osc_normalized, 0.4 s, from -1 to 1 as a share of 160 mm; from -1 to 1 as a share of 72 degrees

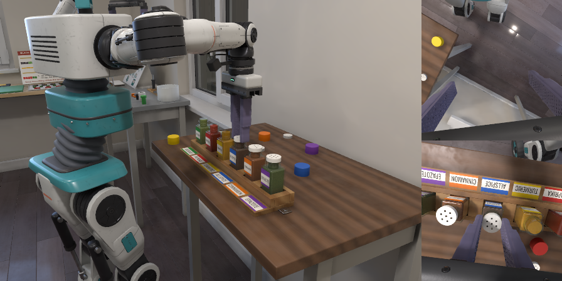R 219 -470 124, 0 0 -100, 36 93 0, 33. L 315 140 358, 0 0 -100, -30 95 0, 128. Base. Camera -468 -1007 412, 69 65 -33, 68 -73 -2

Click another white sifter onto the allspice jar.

[-0.001, 0.000, -0.063, 0.000, 0.000, 0.000, 0.65, 0.000, 0.000, 0.000, 0.000, 0.000, 0.000, -1.00, 0.000, 0.000, 0.000]
